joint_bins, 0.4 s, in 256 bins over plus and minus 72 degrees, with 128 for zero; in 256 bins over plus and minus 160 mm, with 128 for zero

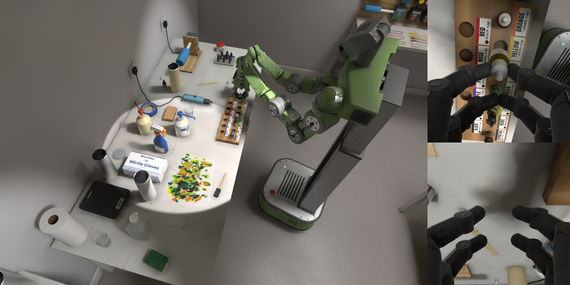R joints 3 16 44 56 149 118 31, 667 -192 102, 34 12 -93, -32 95 1, 28, tips 18 -22 147, 18 22 147, -18 22 147, -18 -22 146. L joints -25 21 67 23 56 -143 103, 560 -30 148, 0 -1 -100, -93 -37 0, 12, tips 18 14 146, 18 -14 146, -18 -6 143, -18 6 143. Torso joints 630. Base. Camera 124 1081 1328, 28 -50 -82, -87 -50 1

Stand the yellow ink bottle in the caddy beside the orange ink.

128 128 128 128 128 128 128 57 128 128 128 128 128 128 128 128 128 128 128 128 128 124 118 135 120 140 119 0 128 127 128 127 128 128 128 128 128 128 128 128 128 128 128 128
